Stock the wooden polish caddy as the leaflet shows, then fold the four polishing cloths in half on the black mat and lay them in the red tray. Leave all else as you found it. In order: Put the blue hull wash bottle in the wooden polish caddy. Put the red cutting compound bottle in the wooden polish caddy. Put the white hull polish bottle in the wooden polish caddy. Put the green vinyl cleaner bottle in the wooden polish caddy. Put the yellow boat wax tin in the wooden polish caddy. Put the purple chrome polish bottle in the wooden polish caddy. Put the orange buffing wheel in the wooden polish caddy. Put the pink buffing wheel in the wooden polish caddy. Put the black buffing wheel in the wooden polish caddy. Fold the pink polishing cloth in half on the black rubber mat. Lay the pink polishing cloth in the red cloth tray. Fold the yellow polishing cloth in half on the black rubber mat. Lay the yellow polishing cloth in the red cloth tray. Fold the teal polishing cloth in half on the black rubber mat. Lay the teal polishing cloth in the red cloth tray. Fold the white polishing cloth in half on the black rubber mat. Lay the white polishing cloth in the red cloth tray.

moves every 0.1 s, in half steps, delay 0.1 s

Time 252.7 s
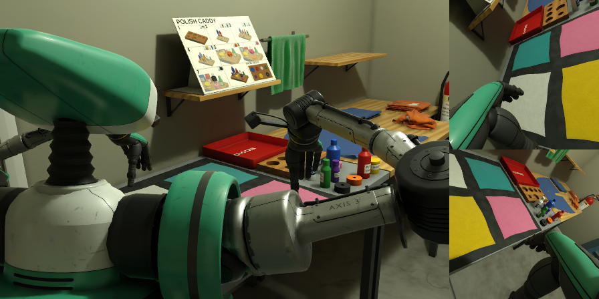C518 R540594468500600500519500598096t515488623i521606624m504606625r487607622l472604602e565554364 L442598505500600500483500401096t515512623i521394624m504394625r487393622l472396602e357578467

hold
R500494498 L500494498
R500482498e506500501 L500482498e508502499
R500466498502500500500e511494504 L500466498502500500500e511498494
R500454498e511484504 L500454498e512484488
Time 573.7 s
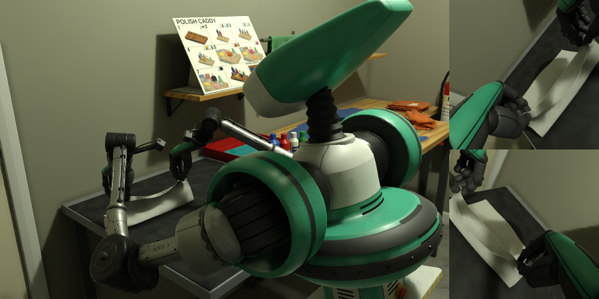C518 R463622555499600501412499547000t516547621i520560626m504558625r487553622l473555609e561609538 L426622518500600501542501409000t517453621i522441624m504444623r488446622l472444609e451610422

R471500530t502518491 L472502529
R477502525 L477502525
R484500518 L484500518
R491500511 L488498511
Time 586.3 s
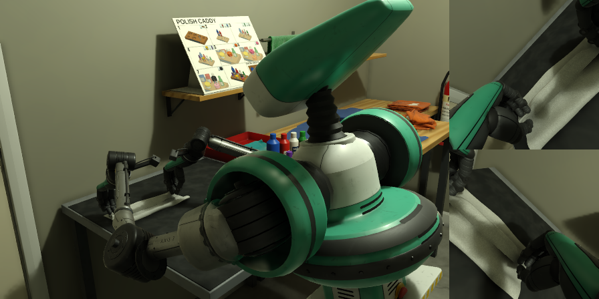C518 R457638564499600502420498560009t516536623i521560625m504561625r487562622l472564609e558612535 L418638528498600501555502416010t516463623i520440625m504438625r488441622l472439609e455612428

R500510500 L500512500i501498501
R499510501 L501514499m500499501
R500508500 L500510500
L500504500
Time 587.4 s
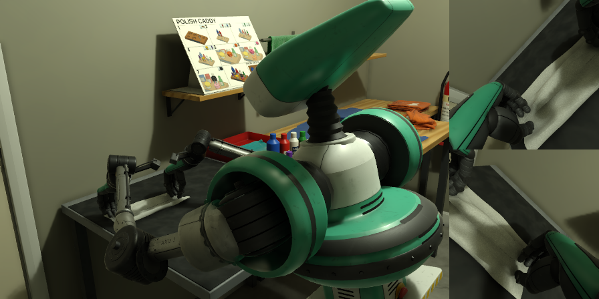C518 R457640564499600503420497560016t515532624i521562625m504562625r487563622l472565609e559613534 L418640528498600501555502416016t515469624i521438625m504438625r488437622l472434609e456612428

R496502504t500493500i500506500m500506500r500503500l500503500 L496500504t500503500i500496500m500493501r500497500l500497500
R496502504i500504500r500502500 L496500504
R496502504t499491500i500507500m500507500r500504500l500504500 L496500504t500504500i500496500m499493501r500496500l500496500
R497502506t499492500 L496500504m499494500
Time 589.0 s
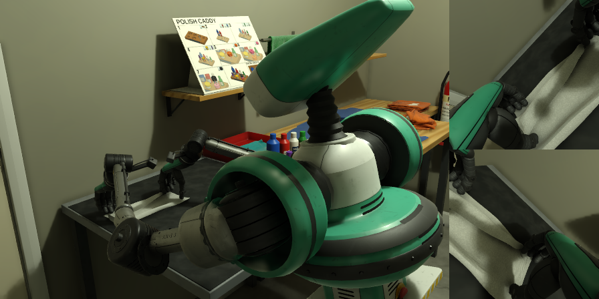C518 R454640567499600502420497560058t515510624i521582625m504584625r487581622l472583609e555611534 L415640531498600501555502416055t514490624i521421625m504421625r487420622l472418609e456610432

R497502506i500505501m500502500r500506500l500505500 L497500503t500504500i500496500m500497500r500497500l500497500
R497502506t500498500i500505500l500504500 L497500503t500502500i500496500m500496500r500497500l500497500
R497502506t500496500i500507500m500504500r500504500l500503500 L496500504t500500501i500496500m500496500r500496500l500497500
R496502507t500496500i500506500m500504500r500504500l500503500 L497500506i500497500m500496500r500496500l500497500
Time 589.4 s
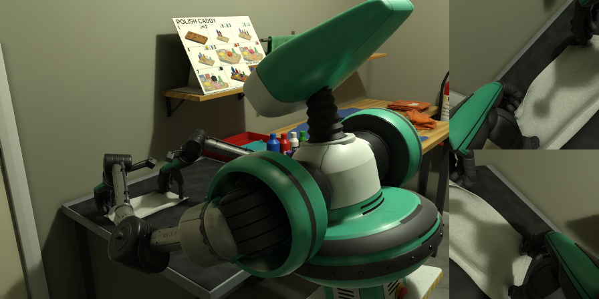C518 R453640568499600502420498560066t515506625i521588626m504586625r487587622l472589609e554611533 L415641532498600501555502416062t515493624i521417625m504417625r487416622l472414609e456609432

R496502507t499494500m500505500r500504500l500504499 L497500506t501500500i500497500m500497500r500496500
Ri500501500 Lr500498500l500498500
R499502501 L499500501
Ri500502500m500499500r500499500l500499500 Lt500499500
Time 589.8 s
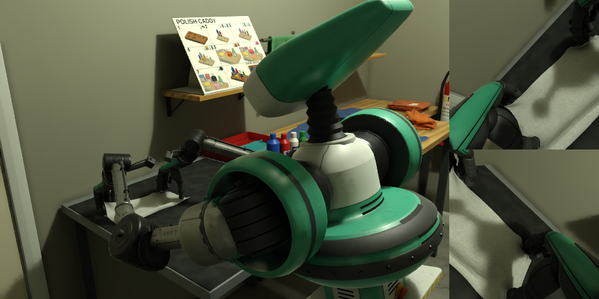C518 R452640568499600502420498560074t516502625i521591626m504591625r487591622l472592608e554610533 L414641532498600501555502416065t515494624i521414626m504414625r487413622l472411609e457609433

Rt499505500i500499500m500498500r500496500l500496501
R501502501t500511500i500496500m500496500
Rt500516500i500493500m500496500
Ri500494500m500496500r500498500l500498500 Lt500498500
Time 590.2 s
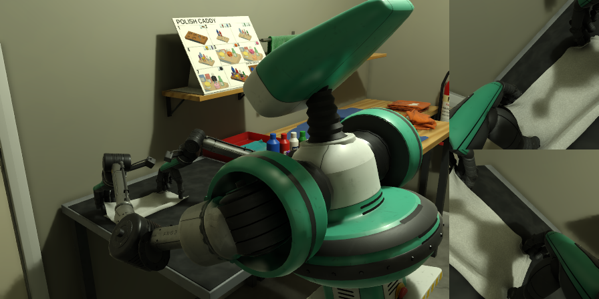C518 R452640568499600502420498560068t515506625i521589626m504588625r487587622l472589609e553610533 L414640532498600501555502416065t515494624i521414625m504414625r487413622l472411609e457609433

Rt500509500i500496500m500496500r500495500l500496500
Rt500507499i500495499m500495499r500493500l500494500
Rt500504499m500495499r500493500l500494500
Rm500496500r500494500l500495500
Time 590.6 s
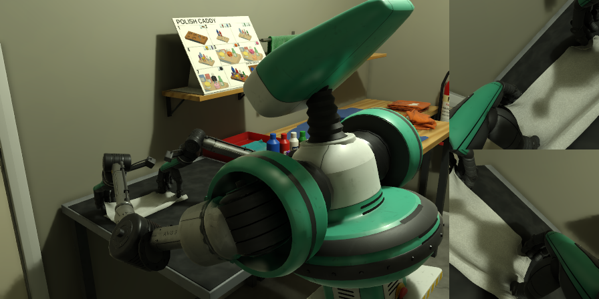C518 R452640568499600502420498560052t515515625i521583625m504583625r487581622l472583609e553610533 L414640532498600501555502416064t515493624i521414625m504414625r487413622l472411609e457609433

Ri500498500m500496500r500495500l500495500 Lt500499501
Rt500501500r500496500l500496500 Lt500500501i500499500m500499500r500499500
Rt500499500i500501500m500500501r501500500l500500501 Lt500502501i500498500m500498500r500498500l500498499
Rt500493501i500507501m500507501r500509500l500507501 Lt500502500m500498500
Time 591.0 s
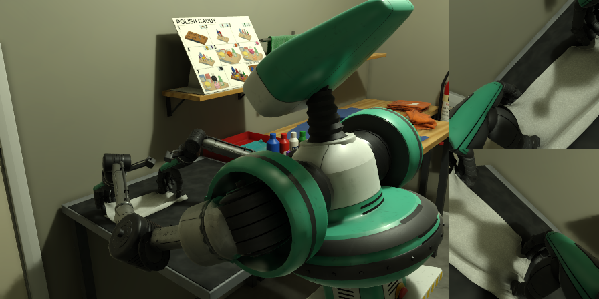C518 R452640569499600502420498560049t516515624i521580625m504578625r487576622l472578609e553610533 L414640532498600501555502416065t515493625i521413626m504413625r487412622l472411609e457608433

Rt499487500i500511500m500513500r500515500l500514499 Lt500503500
Rt499486500i500510500m500512500r500515500l500514497 Lt500505499
Rt500486500 L500500500t500499500i500502500m500502500r500505500l499502500
Rt500489499m500503500 Lt500494500i500504500m500503500r500506500l499503500
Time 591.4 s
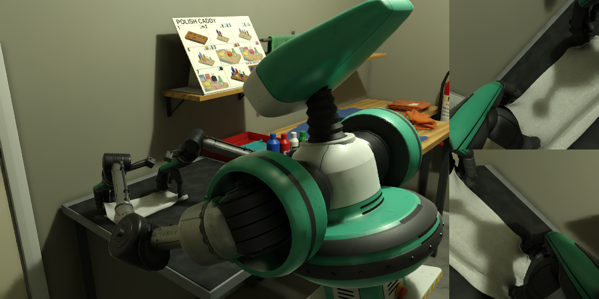C518 R452640569499600502420498560073t515504625i521592625m504592626r488592622l472593608e553610533 L414640532498600501555502416068t515495625i521412626m504412625r487412622l473414610e457608433

Rt500492499l500501500 Ll499502499
Rt499493499i500502500m500502500r500502500 Lt500495500i500503500m500502500r500503500l500503499
Rm500502500l500501500 Lt500499500i500501500m500500499r500501500l500498499
R501502499i500502500r500502500 Lt500503500i500497500m500497500r500496500l500494499
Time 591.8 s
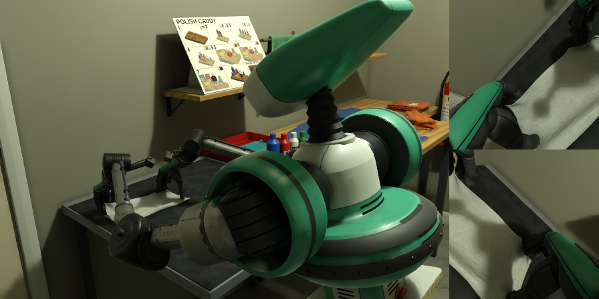C518 R452641569499600502420498560083t515496624i521594625m504594626r488594622l472595607e553610533 L414640532498600501555502416060t516490625i521416625m504415625r487418622l473418610e457608433

Lt499506499i500494500m500495500r500492500l500491499
Rt500499500 Lt499507499i500494500m500495500r500492500l500495499
Rt500499500 Lt499506499l500497499
Rt501500500 Lt500505500m500499500l500498499
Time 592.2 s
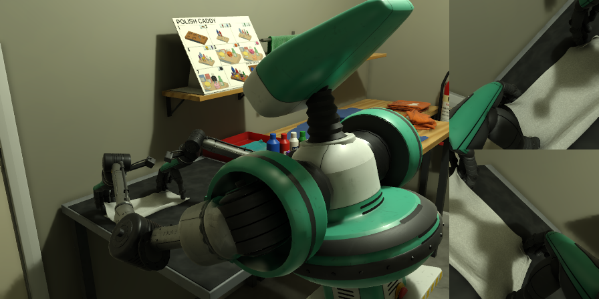C518 R452641569499600502420498560083t515496624i521594625m504594626r488595622l472595607e554610533 L414640533498600501555502416072t515496624i521410626m504410625r487410622l473410609e457608433

Lt500503500
Rt500499500i500502500m500502500r500502500l500502499 Lt500502500l500499500
Lt500503500i500498500m500498500r500498500l500499500
Ll500499500
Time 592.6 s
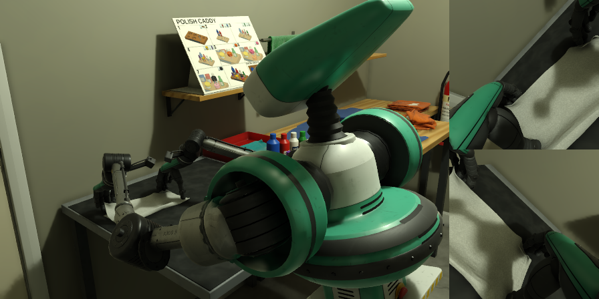C518 R452641568499600502420498560085t515496624i521596625m504596626r488596622l472595607e554610533 L414640533498600501555502416075t515499624i521409626m504409625r487409622l472408608e457608433

Rt500497500i500502500m500503500r500503500l500504498 Lt500505500i500496500m500496500r500496500l500497499
R501500499i500502500 Ll500497499
hold
Rt501496500i500501500m500502500 Lt499503500i500498500m500498500r500498500l500497499
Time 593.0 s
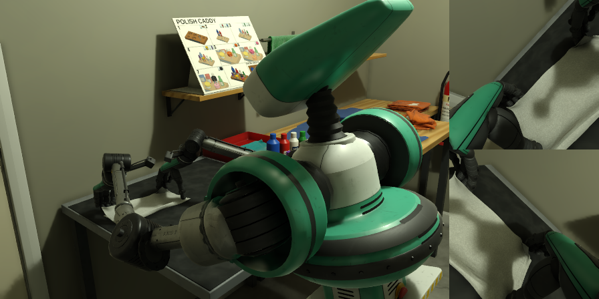C518 R453641568499600502420498560088t514495625i521598625m504598626r487599622l473596606e554610533 L414640533498600501555502416083t515503624i521406626m504406625r487405622l472405607e457608433

Rt501495499i500502500m500502500r500502500l499504498 Lm500498500
R501502499 Li500498500m500498500r500498500l500498499
Rt501494498i500503500m500503500r500503500l499505498 Lt500503500i500497500m500497500r500497500l500497499
Rm500502500
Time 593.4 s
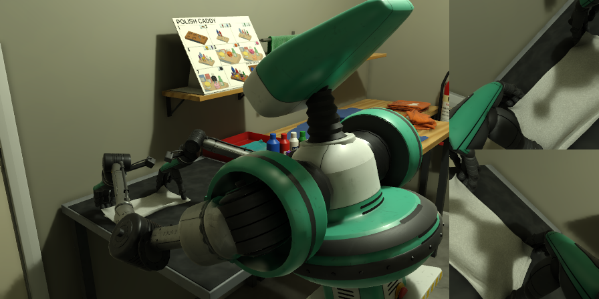C518 R453641568499600502420498560094t515492624i521601625m504600626r487601622l472599605e554610533 L414640533498600501555502416088t515506625i521403626m504403625r487403622l473403606e457608433

Rt500493498i500503500m500504500r500504500l500504498 L501500499t500504499i500497500m500497500r500497500l500496498
Rt500495498
R501500499l500502499 Lm500498500
Rt500499499r500500499l500501500 Li500499500m500498500r500498500
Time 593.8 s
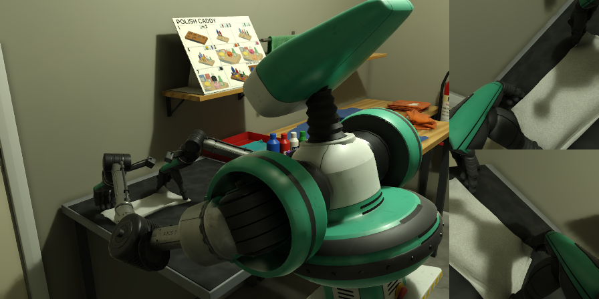C518 R453641568499600502420498560096t515486622i521602625m504604626r487605622l472603603e554610533 L414640532498600501555502416094t515509624i521400626m504400625r487400622l472400604e457609433

Rt500498499i500504499m500502500r500502500l500502499 Lt500502500i500498500m500498500r500497500l500499499
Rr500502500 Lm500498500
Rt501500500
Rt501503501
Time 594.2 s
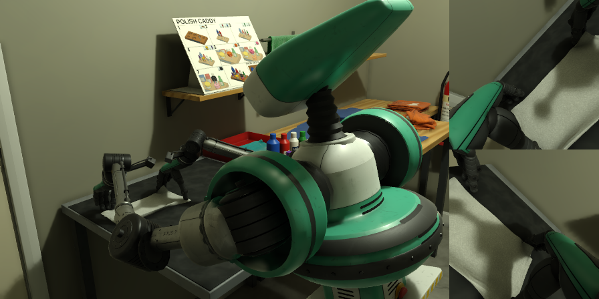C518 R453641568499600502420498560096t515486622i521606624m504606626r487607622l472605602e554611533 L414640532498600501555502416096t515510624i521398625m504398625r487397622l472399604e457609433

Rt501505502
Rt501506502 Lt500499500
Rt500506501
Lt500499501
Rt500503500
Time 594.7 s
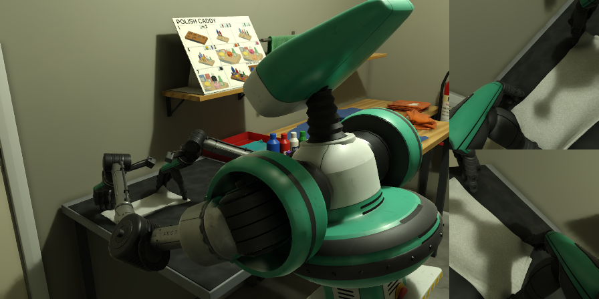C518 R453641568499600502420498560096t516490623i521606624m504606626r487607622l472605602e554610533 L414640532498600501555502416096t515510624i521398625m504398625r487397622l472399603e457609433

hold
Lt500499500
Rt500501501
hold
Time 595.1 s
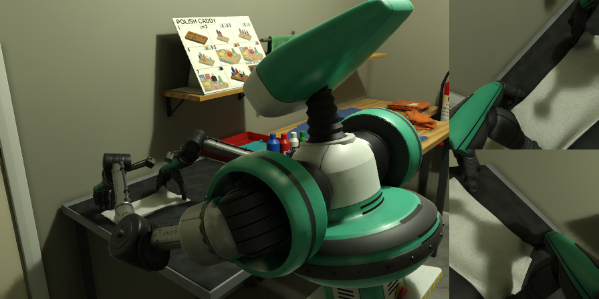C518 R453641568499600502420498560096t516491623i521606624m504606626r487607622l472605602e554610533 L414640532498600501555502416096t515509624i521398625m504398625r487397622l472399603e457609433

Lt500499500
Rt500501500
hold
Rt500500499
hold
Lt499499500
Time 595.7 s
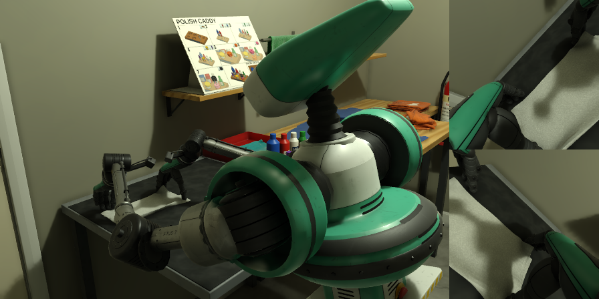C518 R453641568499600502420498560096t516492623i521606624m504606626r487607622l472605602e554610533 L414640532498600501555502416096t515509624i521398625m504398625r487397622l472399603e457609433

hold
hold
hold
Lt500499500
Lt500498500
Lt501496501
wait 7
Rt499501500
hold
hold
hold
hold
hold
hold
Rt500500501
hold
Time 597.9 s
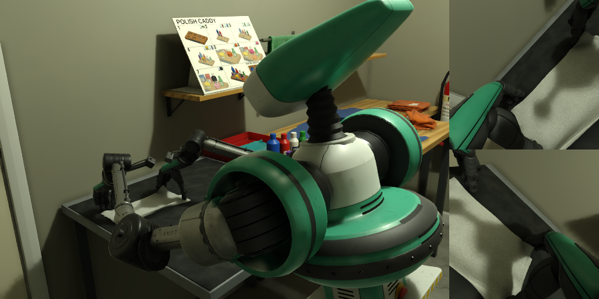C518 R453641568499600502420498560096t515492623i521606624m504606626r487607622l472605602e554611533 L414640532498600501555502416092t515505624i521398625m504398625r487397622l472399603e457609433

hold
Rt501500500
hold
hold
Lt501499500
hold
hold
Rt501500500 Lt501500500
hold
hold
hold
Rt501501500
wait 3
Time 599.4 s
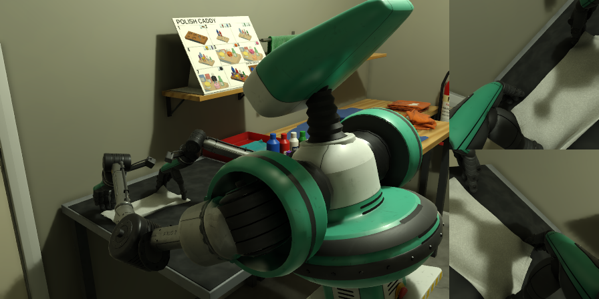C518 R453641568499600502420498560096t516492623i521606624m504606626r487607622l472605602e554610533 L414640532498600501555502416092t515504624i521398625m504398625r487397622l472399603e457609433

hold
Lt500499500
hold
hold
hold
hold
hold
hold
hold
hold
hold
hold
Lt499500500
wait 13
Lt500499500
hold
Rt500503501i500497501m500498500r500497500l500498501
R500496500t500501500i500499500m500500499r500499500l500499500 L500496500
R500492500t500502501i500498501m500498500r500498500l500498501 L500492500i500501500m500501500r500501500l500500501
R500486500t500501500m500499500 L500486500t500501501
R500482500t500500502i500498501m500497500r500498500l500497502 L500484500t500503501i500501500
R500480500l500498501 L499480501
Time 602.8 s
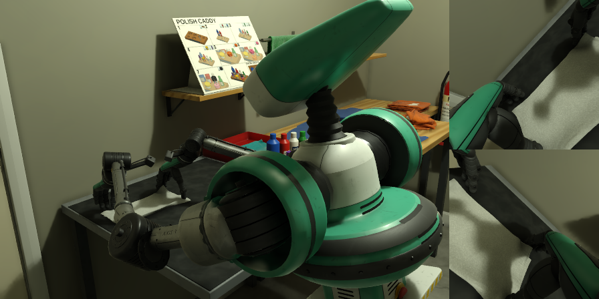C518 R453639568499600502420498560095t516494623i521604625m504604625r487604622l472602603e554610534 L414639532498600501555502416092t515505625i521399626m504399625r487398622l472399604e456608433

R500480500t499500501i500497501m500497500r500497500 L500480500t499500500r500502500l500499500
R500480500 L500480500t500494501i500503501m500502500l500501501
R500482500t500503500i500499500m500497500l500502499 L499480499t500499500i500502500m500503500l500499500
R502484496500498500500i500498500m500497500r500497500l500501500 L503484497500502500500t500499500i500502500m500501500r500502500l500503502
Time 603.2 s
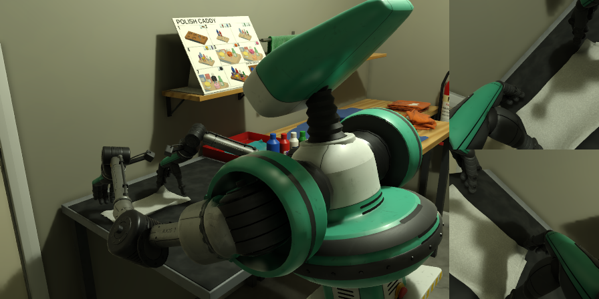C518 R453635568499600502420498560093t515493625i521601626m504601625r487601622l472601604e553608534 L414635533498600501555502416089t515503625i521401626m504400625r487400622l472399604e456606434

R506488492500496500500t500503500m500495500r500496500l500498501 L507490493500504500500t500492501i500505500m500503500r500505500l500505502
R507494490500494500500t500503500i500501499r500496500l500494503 L512494492500506500500t500498499i500503499m500504500r500504500l500504502
R509496489500492500500t500504500i500500498m500495500r500496500l500493503 L512496492500508500500i500503499m500505500r500504500
R509496489500492500500i500497498m500496500r500496500 L510496490500508500500t500502498i500502499m500505500r500503500l500503501
